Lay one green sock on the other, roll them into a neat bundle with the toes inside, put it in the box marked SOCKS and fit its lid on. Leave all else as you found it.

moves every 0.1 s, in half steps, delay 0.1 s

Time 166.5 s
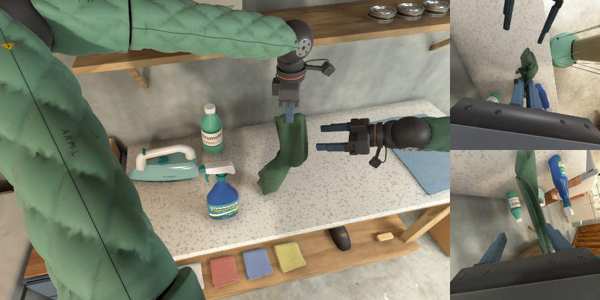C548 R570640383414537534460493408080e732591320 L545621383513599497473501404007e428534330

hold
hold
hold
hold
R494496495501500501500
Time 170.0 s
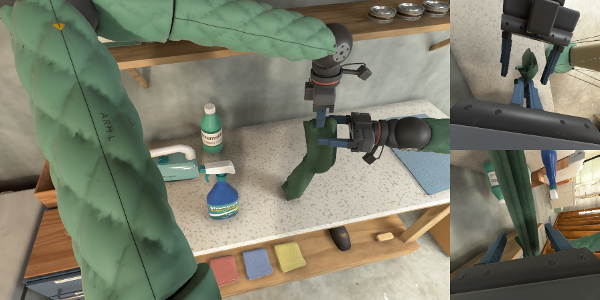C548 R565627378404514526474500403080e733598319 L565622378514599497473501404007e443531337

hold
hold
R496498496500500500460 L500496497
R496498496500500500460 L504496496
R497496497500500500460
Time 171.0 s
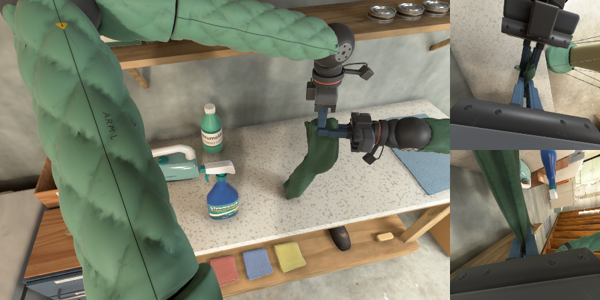C548 R565627378404514526474500403005e733598319 L566622378514599497473501404007e443531337

L498496496
hold
hold
hold
hold
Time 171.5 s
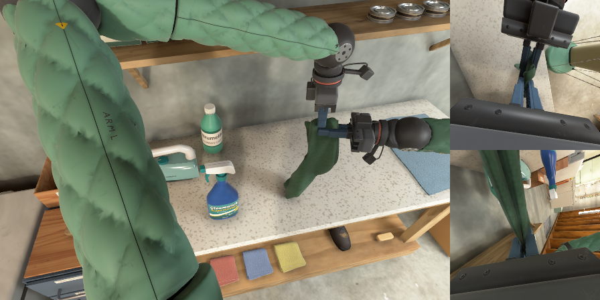C548 R565627378404514526474500403005e733598319 L566622378514599497473501404007e444531337

hold
hold
hold
hold
hold
L498496496500500500540
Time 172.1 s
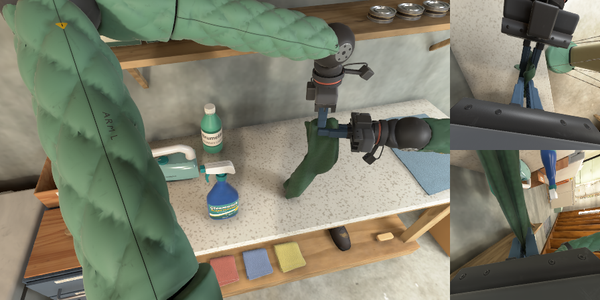C548 R565627378404514526474500403005e733598319 L566622378514599497473501404007e444531337

L498494496500500500540
L498492496500500500540
L497492497500500500540
L497494497500500500540
L496492499500500500537
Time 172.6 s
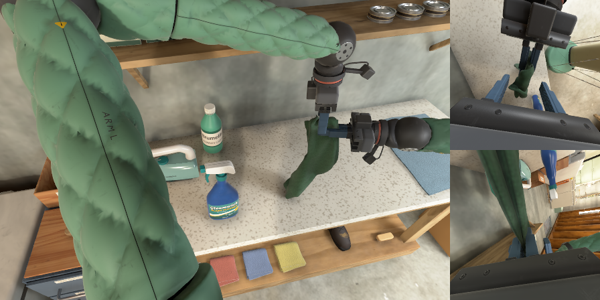C548 R565627378404514526474500403005e733598319 L566621377514599497473501404073e444530337

L486474501
R497498497493502502500 L473454503
R496496496458506510500 L463438504e479492481
R494498495419512521500 L463436504500502500500e481492482
R494498495399516527500 L476456503500516500500e489506498
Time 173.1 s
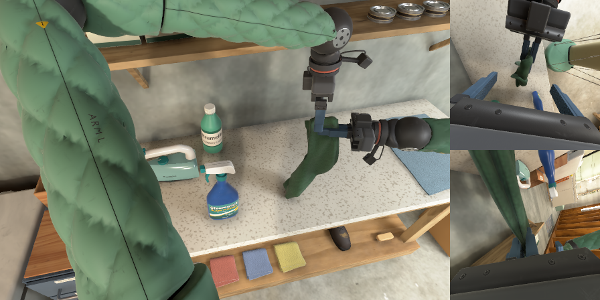C548 R565627378404514526472487405005e733598319 L561613379514599497473501404110e439528333

R494500495395516529500 L493484499501530501500
R494500495394514530500 L499500499500536503500
R493496496394514530500 L499498499501538501500
R493496496395514526500 L497498497501536501500
R493498493394516525500e485460516 L497498494501536501500
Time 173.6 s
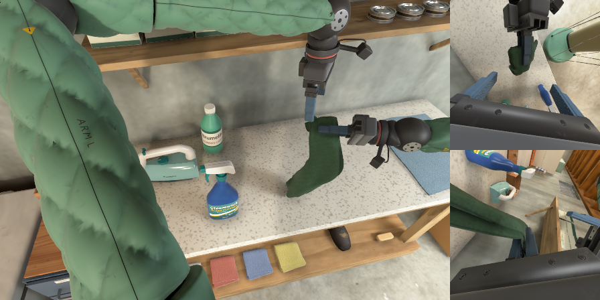C548 R565627378404513526477410462005e732593320 L559608379512599494451501413110e437531333

R493496493395516526500e493486510 L498496493501536501500
R494498492396516527500e492496512 L497498494501536501500e511520518
R494498495395516529500e491492513 L498498496501538501500
R494498495396516527500e491490513 L500498497501538501500
R493498496392516529500e491492513 L498498496501538501500
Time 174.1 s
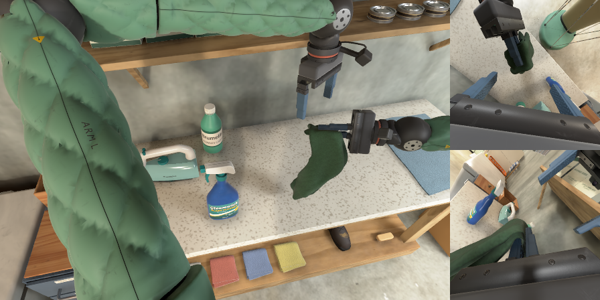C548 R565627378404514525502416555005e732588321 L558608379508599492425501434110e437535336

R493496496395516529500e485476516 L497498497501536501500
R494498495396516527500 L496498496501536501500
R494496495394516527500 L496496496501536501500
R494498495395516526500e484468515 L497498494501536501500
R494496495395516526500e484466515 L500498497501536501500
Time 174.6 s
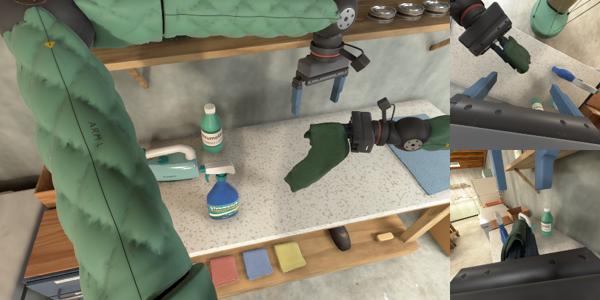C548 R565627378404514526526501597005e731584321 L558608379504600491407501464110e438538339

R494498495392516529500e487470515 L499498499503538500500
R496498496392516529500e484476515 L497498497503536500500
R496498496394516527500 L497498497503536500500
R494496495395516526500e485480513 L497496497503536500500
R494498495396516527500e487478515 L497496497501536499500
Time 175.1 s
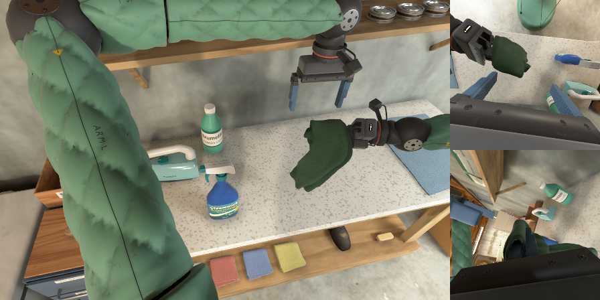C548 R565627378404514526525585547005e729578322 L558608379501600492400501497110e439542341

R494498495395516529500e487482515 L498498496500538500500
R496498496396514527500e489498512 L498498496501536501500
R496496496396514527500 L500498497503536500500
R496498496398516526500 L499498499501534499500
R494498495396516527500e488486513 L497498497501536499500
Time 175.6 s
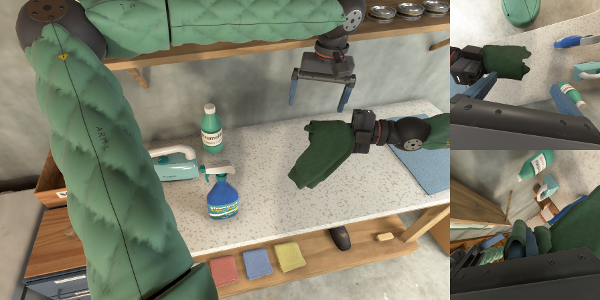C548 R565627378404514526500589454005e728576323 L558608379499600494405501531110e439545343

R494496495396516527500e485482513 L497498497503536500500
R494496495396514527500e485484513 L497496497503536500500
R496498496429510519500e489490512 L498496496501524501500
R496498496465506509500 L498498496500512500500
R496498496485502505500
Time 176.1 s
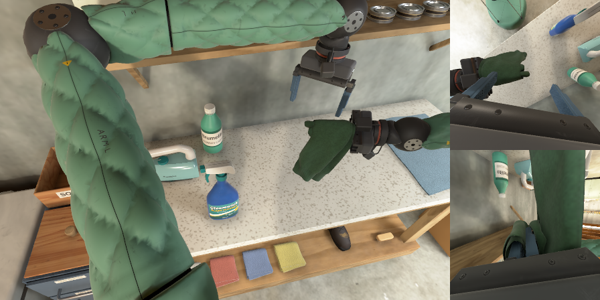C548 R565627378404514526477521405005e727573323 L558608379497600496418500557110e439548344

R496498496489502503500 L497498497500504500500
R494498495489504503500
R493496493489504503500e493512510 L497498497500504500500
R488498492490502502500e503542508 L497498497501504499500
R488498492490500502500e510574504 L499498499501504499500
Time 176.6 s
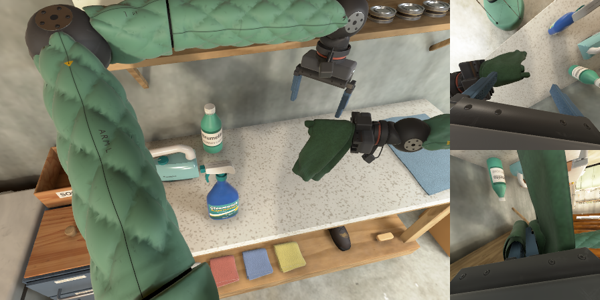C548 R565627378405513527474508404005e728574323 L558608379497600496421500561110e439549345

R494498495493502502500e517584496 L500496497500504500500
R498498496496502502500e507556498 L500496497500504500500e509502505
L498496496500504500500
L496496496500504500500
L496500496500504500500
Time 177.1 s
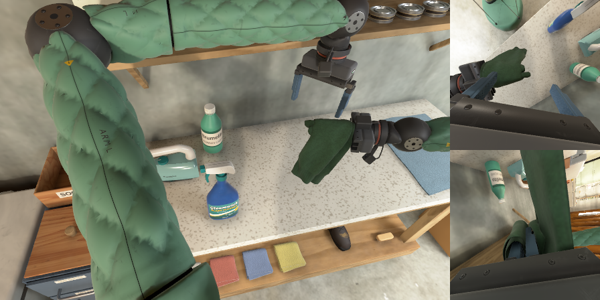C548 R565627378405514526474503404005e731588321 L559608379497600496423500564110e439548344

L497498497501504499500
L499498499500504500500
L499496499500504500500
L500496497500504500500
L498496496500504500500
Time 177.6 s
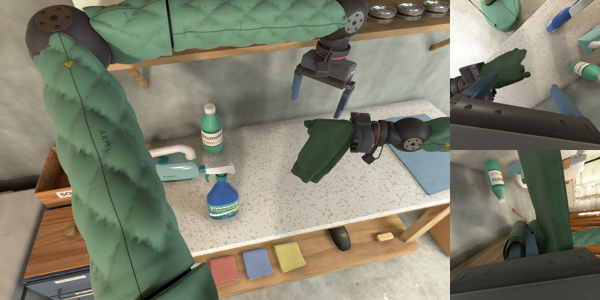C548 R564627378405514526474503404005e731588321 L558608379497600496425500567110e439549345

hold
hold
L497498497
hold
R491498492
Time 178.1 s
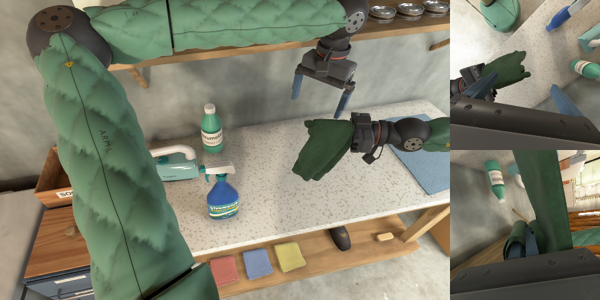C548 R564627378405514526474503404005e731588321 L558608379497600496427500568110e439549345

L497498497
R491496492
R491496492
L498498496
hold
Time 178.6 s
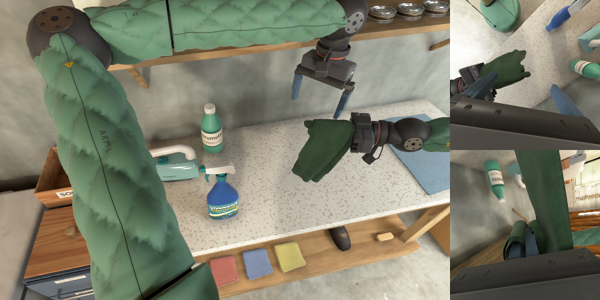C548 R564627378405514526474503404005e731588321 L558608379497600496427500568110e439549345

hold
hold
hold
hold
R491510489498500493500e494514513 L497496497501512499500
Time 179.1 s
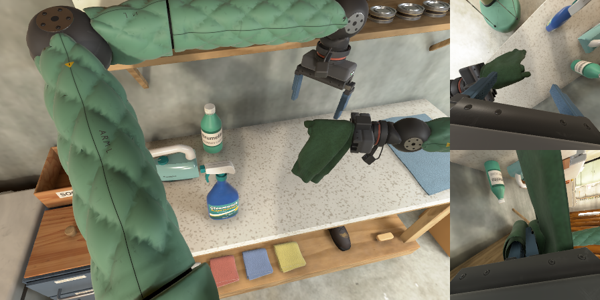C548 R564627378405514526474503404005e731588321 L558608379497600496427500568110e439549345

R492520488497498489500e496530510 L497496497501522499500
R494520489490500491500e500546506 L498498496501526499500e508514510
R494516489478502494500e497528506 L500496497501526499500
R494510489452510505500e491494513 L500496497501526499500e506508508
R494500492426518516500 L498496496501524499500e502522510
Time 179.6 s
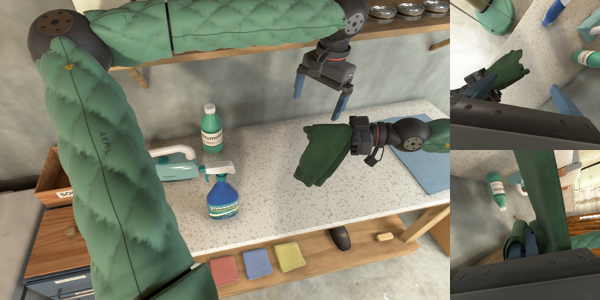C548 R565632377406522524474496404005e732593320 L558608379497600498440500580110e438550345

R491494495412522522500 L496498496500524500500
R490490496409522525500 L497498497500524500500
R493490496408522527500 L500498497501526499500
R496490496405522530500 L500498497501526499500
R496488496405522530500 L500496497501526499500
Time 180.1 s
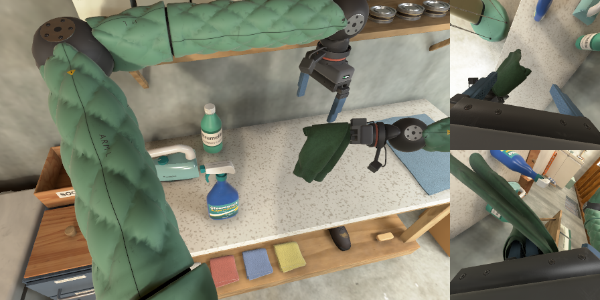C548 R564631377406522525467426441005e731589321 L558608379498600499460500592110e438554346

R497488497408520530500 L500496497500524500500
R496486499408520530500 L498498496500524500500e505512507
R497488500405518530500 L497498497501526499500
R497488500405518530500 L497496497501526499500
R497488500405518530500 L498496496501526499500
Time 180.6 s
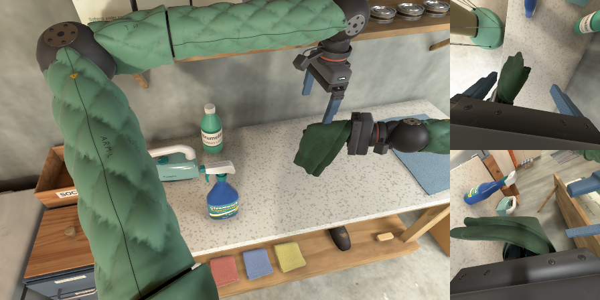C548 R564629377405518525489404524005e732595320 L559608379498600500482500598110e437556347

R499490499406516528500 L500498497501524499500
R499492499406516528500 L500498497500524500500
R494492497405516530500 L500496497499526499500
R493496493406514528500 L498496496500526497500e505512507
R493498493416512524500e487460518 L497498497501522499500e502508504
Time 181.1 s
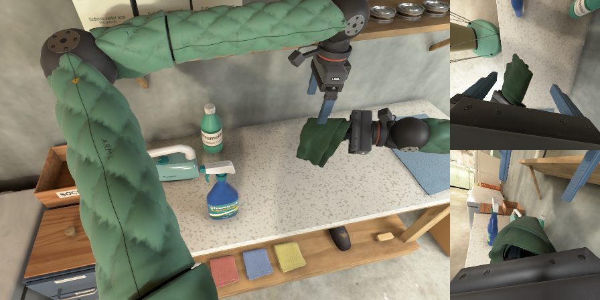C548 R564627377405514526518458589005e733600319 L559608379499600500506500600110e437559348

R490496493443510515500e489488515 L498498496500514500500e505508507
R488496492469506507500e496538507 L498498496500508500500e509510508
R491496492483502504500e499558501 Le509510508
R494496492489502503500e496534504 L500498497500504500500
R493496493489502503500e493510510
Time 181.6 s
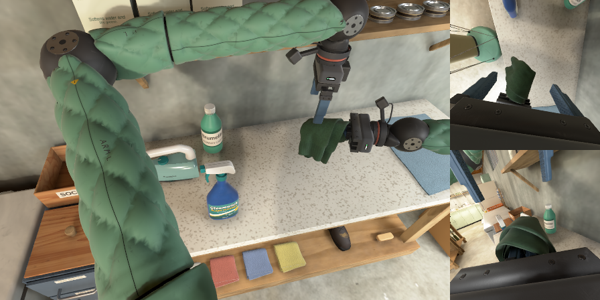C548 R564627378404514526527504596005e733603319 L559608379500600500518500598110e437559348

R490496493489502503500e492502512 L496498496501502499500
R488498492489502503500e494502513 L496496496501502499500
R491496492487502502500e493500510 L497496497500504500500
R491496492487502502500e493504510 L500498497500504500500
R493496493489502503500e495510509
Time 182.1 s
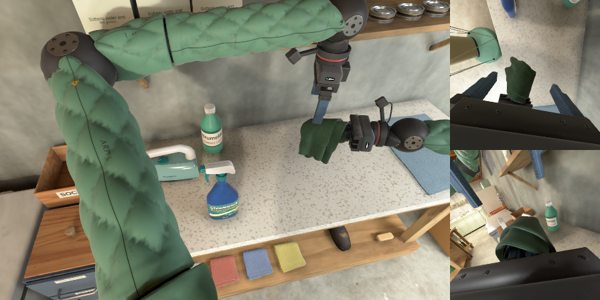C548 R564627378404514526528515595005e733602319 L559608379500600500521500598110e437560348

R493498493489502503500e495512509 L498498496500504500500
R493496493487502502500e492514509 L497496497
R491496495487502502500e495516509 L497496497500504500500
R491496495487502502500e495516509 L497496497
R493496493487502505500 L497498497500502500500
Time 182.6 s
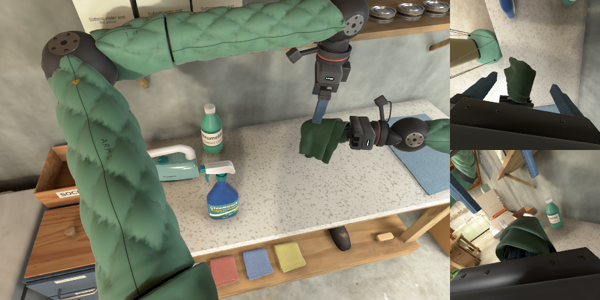C548 R564627378404514526529526592005e733600319 L559608379500600500524500597110e437560348

R493496493489502503500 L497496497501504499500
R494496495471506508500
R496496496437510516500
R496498496415514522500
R496496496410514524500
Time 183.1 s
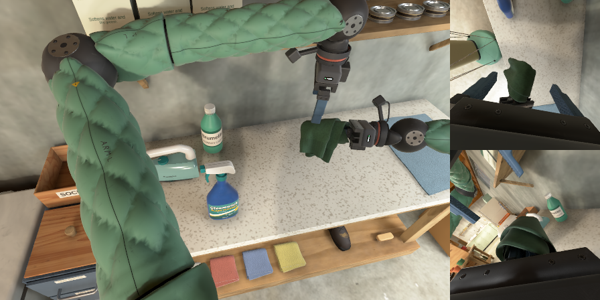C548 R564627378404514526529552580005e733600319 L559608379500600501526499597110e436561348

R496496496429510519500
R497496497455506511500
R498498496480502504500
hold
R497496497499500501500
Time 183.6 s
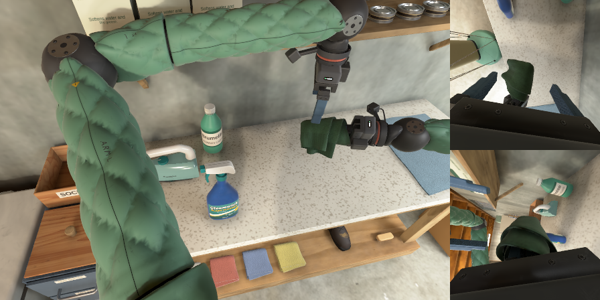C548 R564627378405514526524589539005e733599320 L559608379500600501526499597110e436561348

hold
hold
hold
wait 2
R498496496
hold
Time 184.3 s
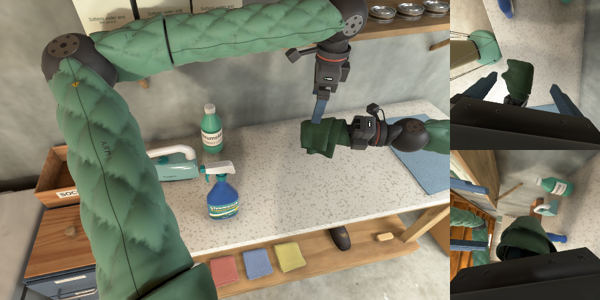C548 R564627378404514526523589538005e733600319 L559608379500600501526499597110e436561348

hold
hold
R497496497 L501544487
L502588477e504548517
L502598480e504550517
L499576489500500500500
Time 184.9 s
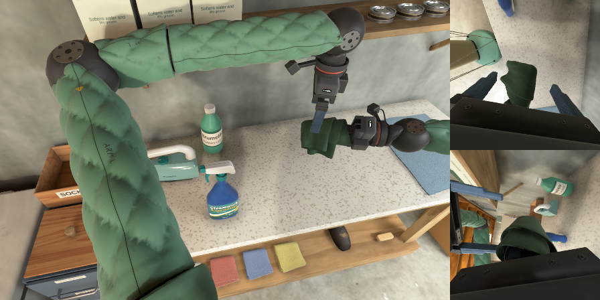C548 R564627378404514526523589538005e733600319 L560617377500600501526499597110e436565349

L498568493
L500558494
L498536496
L497516497
hold
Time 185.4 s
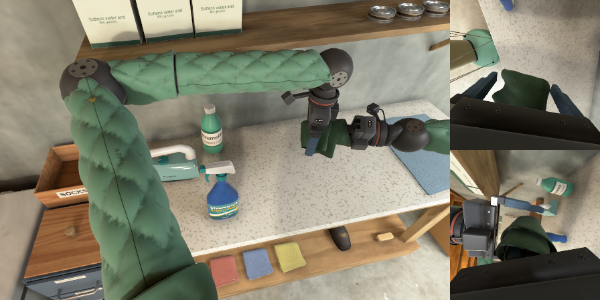C548 R564627378404514526523589538005e733600319 L560635376500600500526500597110e436574351

hold
hold
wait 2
L500498503500500500460
L502498507500500500460
L502498510500500500460
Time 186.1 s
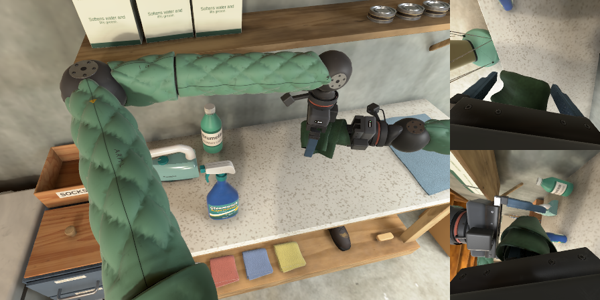C548 R564627378404514526523589538005e733600319 L560635376500600501526499597110e436574351

L500496508500500500460
L499496504500500500460
L499498499500500500490
L498498496501500499490
L499496499501500499490
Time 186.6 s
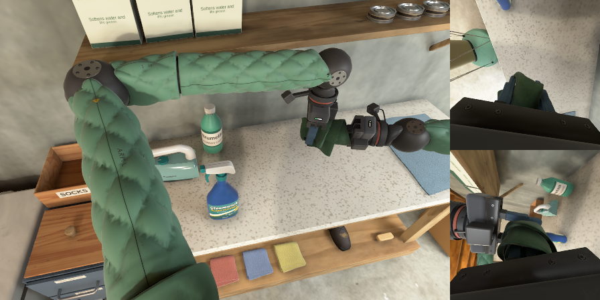C548 R564627378405514526523589538005e733600319 L560635378500600500526500597036e437575352

L499496499500500500490
L500498497500500500490
L499498499500500500490
L499496499500500500490
L497496497500500500490
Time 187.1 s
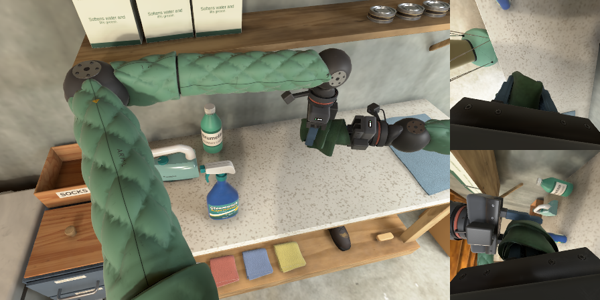C548 R564627378404514526523589538005e733600319 L560635378500600500526500597044e437575352

L498498496500500500490
L500498497500500500490
L499496499500500500490
L499496499501500499490
L499496499501500499490
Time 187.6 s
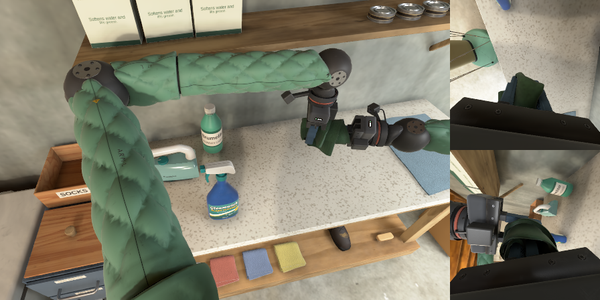C548 R564627378405514527524589538005e733599319 L560635378500600500526500596030e437575352

L499498499500500500490
L500498497500500500490
L501496499501498501490
L501496499501498501490
L503496497500500500490
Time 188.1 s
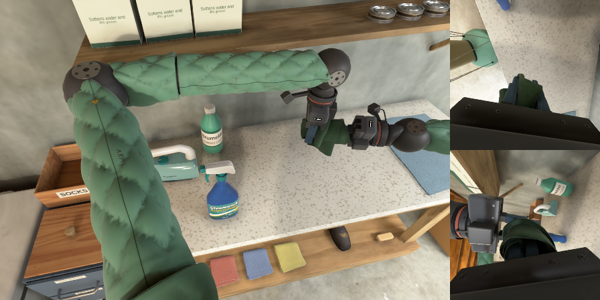C548 R565627378405514527524589538006e733600319 L560635378500600500526500597025e437575352

L503498497501500499490e507500504
hold
hold
L501496496500500500500
hold
hold
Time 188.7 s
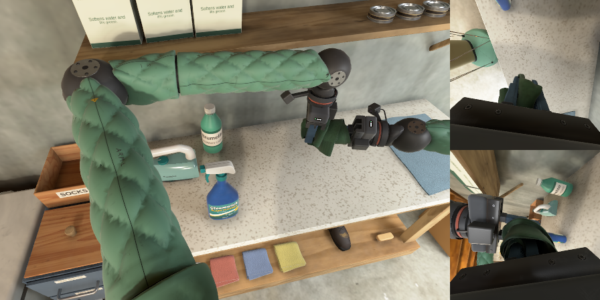C548 R565627378405514526523589538006e733600319 L560635378500600500526500597023e437574352

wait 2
R493496496500500500510 L501498499
R493496496500500500507 L499498499
hold
L499498499500500500490
L497498497500500500490
L492500500500500500490
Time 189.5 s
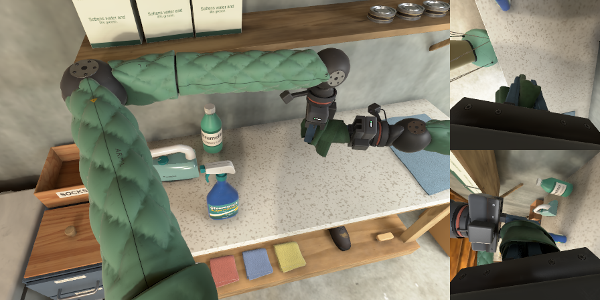C548 R565627378405514527524589538012e733600319 L559635379500600500526500596019e436574351

L466504507501500501492
L438508514501498501492
L419510518500498500493
L411510514500498500494e436518463
L395518493500486500494e423514448
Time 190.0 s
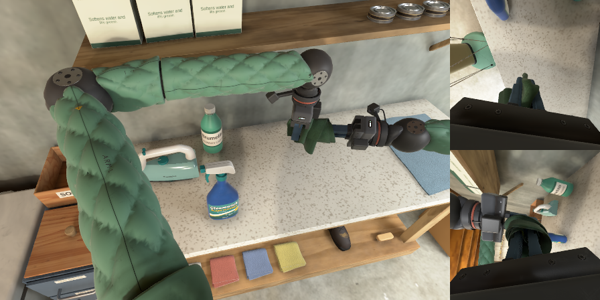C548 R564627378405514526523589538013e733599319 L549637382500600500526500597012e427577347

L378522473500472500500
L368510464500464500500
L367490465500462500500e405510411
L366474469500462500500e406500401
L363468469500462500500e410504394
